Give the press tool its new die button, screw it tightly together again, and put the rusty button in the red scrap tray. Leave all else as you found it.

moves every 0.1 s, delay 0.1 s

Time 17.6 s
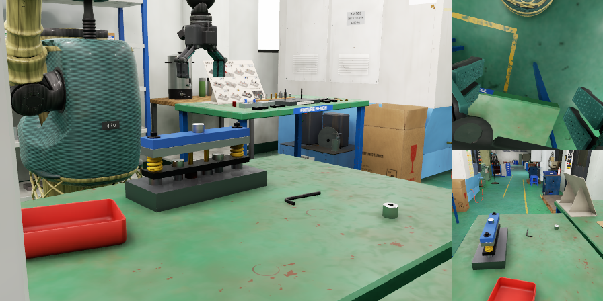C511 R479516587500600500581500559112e370415563

hold
B503500500
B512500500
B525500500
B536500499
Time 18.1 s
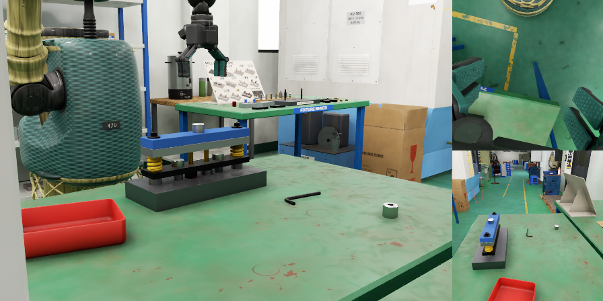C511 R481516585500600500581500559112e371415561

B546500499
B555500499
B561500499
B564500499
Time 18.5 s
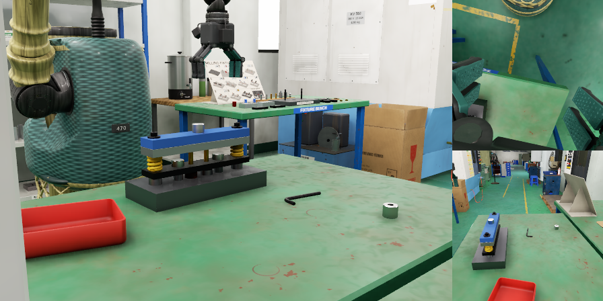C511 R493516567500600500581500559112e382415546

B565500499
B564500499
B560500499
B553500499
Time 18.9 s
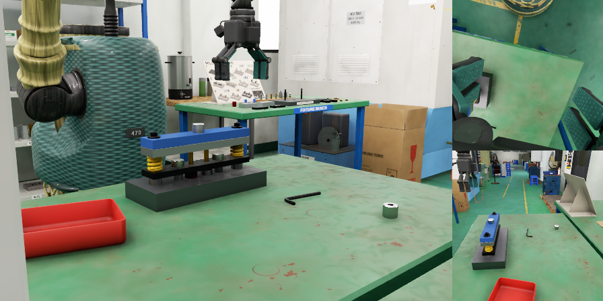C511 R509516544500600500581500558112e398415524

B544500500
B534500500
B522500500
B510500500
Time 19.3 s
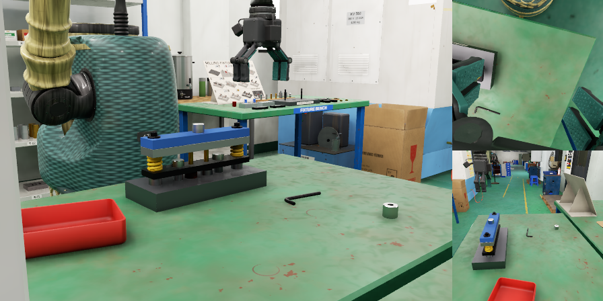C511 R520516530500600501581500558112e409415508

hold
hold
hold
hold
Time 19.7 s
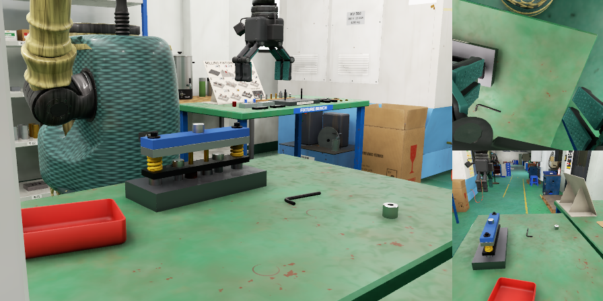C511 R520516529500600500581500558112e410415506

R497499494500509500460
R493499488499520500460
R489499480499533499460e488488519
R487499473500542499460
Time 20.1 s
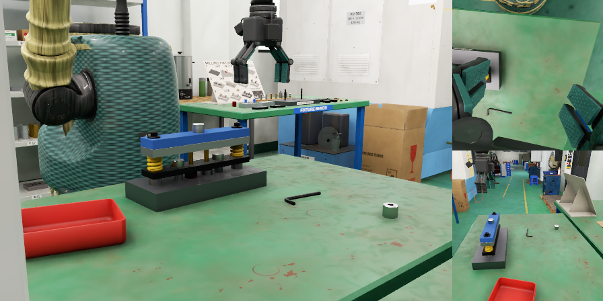C511 R518516526500600500591500541091e409413509

R485499468501547500465
R484498468500549500500e491486532
R484498469499550500500e494487534
R484498468499550500500e497489531
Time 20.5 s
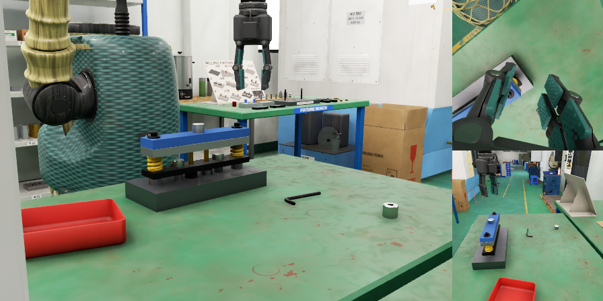C511 R512516512500600500596500471044e403408520

R485499469500548500500e496494516
R486500471500544500500e498496513
R489500477500534500500e502496516
R493499486499523500500e504497516
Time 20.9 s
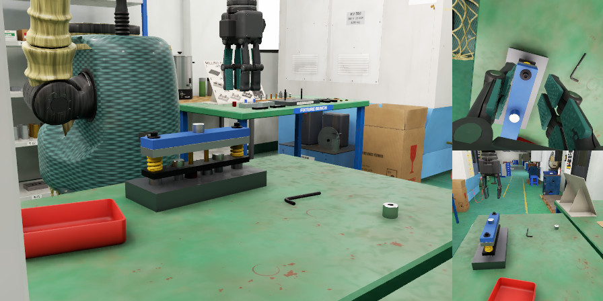C511 R505516499500600501555501417044e402404529

R497499494499512500500
hold
hold
hold
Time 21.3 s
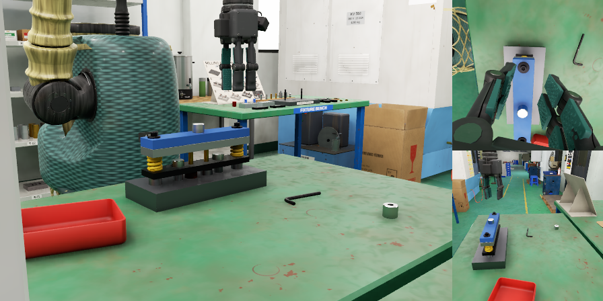C511 R504515496500600500542500409044e402404533

hold
hold
R499507504500499500473
R498515508
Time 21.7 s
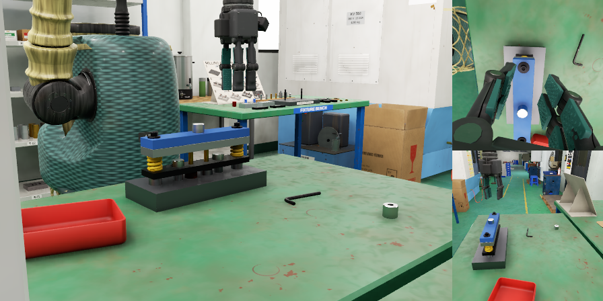C511 R504516497500600500542500409044e403404533

R498526507
R499532502e514504494
R500532500e515505492
R501527500e513505494
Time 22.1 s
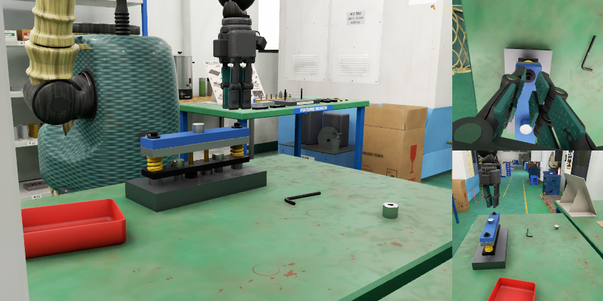C511 R503527499500600500543500410017e406404532

R500519501e510504496
R500513500e507503497
Re503501498
R499502500
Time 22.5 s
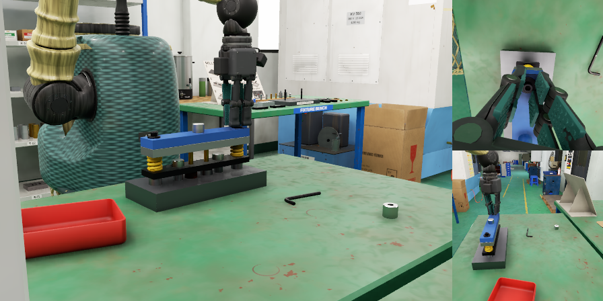C511 R504535499500600500543500410017e411406530

hold
hold
R500500500500500501484
hold
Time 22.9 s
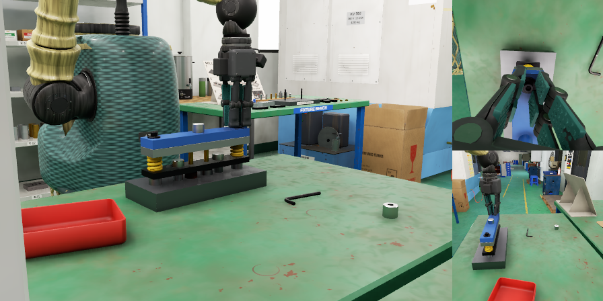C511 R503535499500600500543500410017e411406530

hold
R500500501
hold
hold
R500500501500477500500e489504478
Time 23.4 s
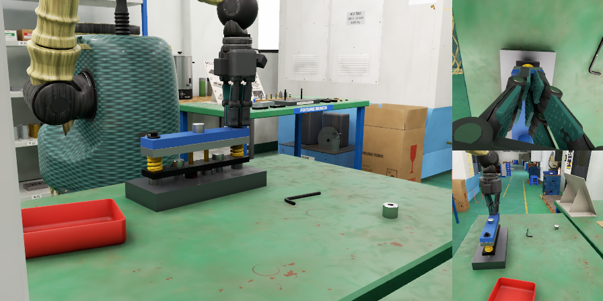C511 R503535499500600500543500410006e412406530

R500500501500455500500
R500500501501445500500e478514446
R500500501501444500500e478518442
R500501501501444500500
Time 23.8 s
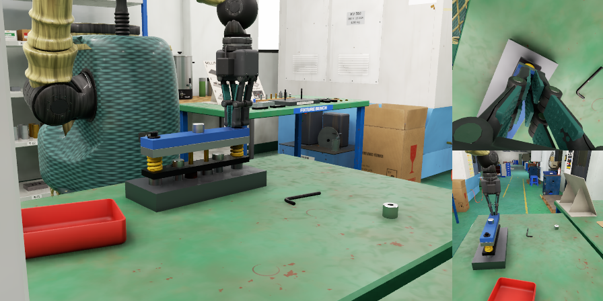C511 R503535499500600499582500443006e406409517

R500501501502445500500e483524446
R500501501501445501500e485528447
R500501501501445501500
R500501501501445501500e489530454
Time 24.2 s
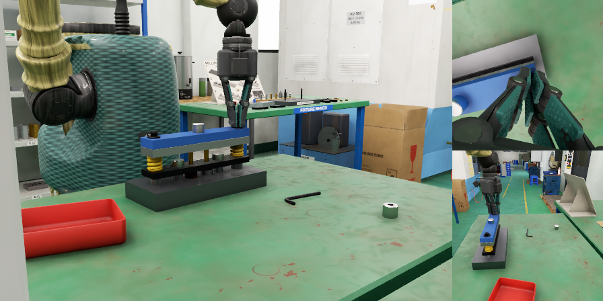C511 R503535499500600499598501522005e399418496

R500501501501445500500
R500502501501444500500e493532460
R500502502501444501500
R501502502501445501500e497532466
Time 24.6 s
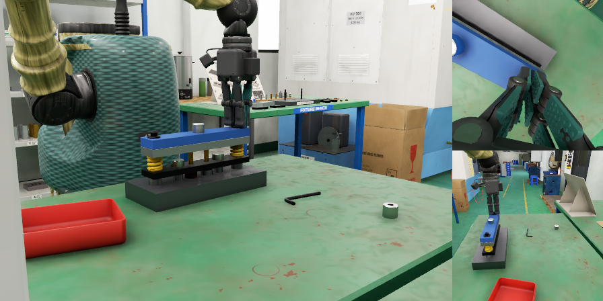C511 R503535499500600499550501586005e394430478

R500502502501445501500
R500502502501445501500e498532470
R500502502501445501500
R500502502501445501500e500531475
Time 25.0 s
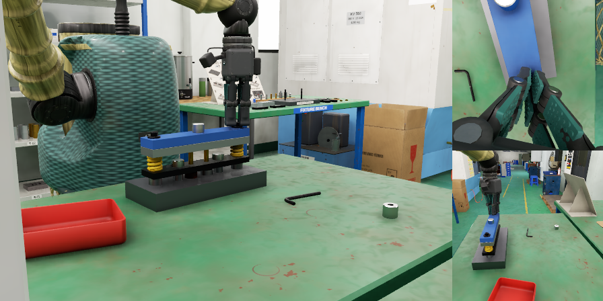C511 R503534498500600499471501596005e393443465

R500502502501445500500
R501502502501444501500e502530479
R501503502501444501500
R501503502501445501500e503528482
